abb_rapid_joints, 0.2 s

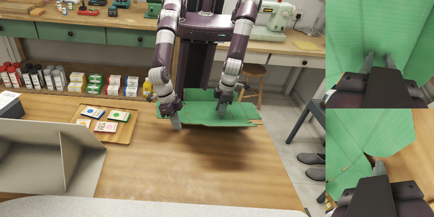R joints 6 86 6 32 32 52 -94, 660 -157 845, 18 40 -90, 93 -36 3, 0. L joints -17 61 21 62 0 36 -72, 528 43 835, 0 0 -100, -100 -1 0, 36. Torso joints 769. Base. Camera 1343 -243 1473, -78 2 -62, -3 100 7
T_ROB_R: MoveAbsJ [5.8,85.5,5.6,32.4,31.6,52.1,-94.1], vmax, fine, tool0;
T_ROB_R: g_MoveTo 0.0;
T_ROB_L: MoveAbsJ [-17.3,61.1,20.9,61.9,0.0,35.7,-72.4], vmax, fine, tool0;
T_ROB_L: g_MoveTo 36.0;
Set_torso [769.4];
Set_base [0.0,0.0,0.0];

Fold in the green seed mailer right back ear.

T_ROB_R: MoveAbsJ [4.8,84.6,6.0,33.5,30.7,52.7,-92.8], vmax, fine, tool0;
T_ROB_L: MoveAbsJ [-17.3,62.3,21.2,61.4,-0.1,34.9,-72.3], vmax, fine, tool0;
T_ROB_L: g_MoveTo 36.1;
Set_torso [768.5];
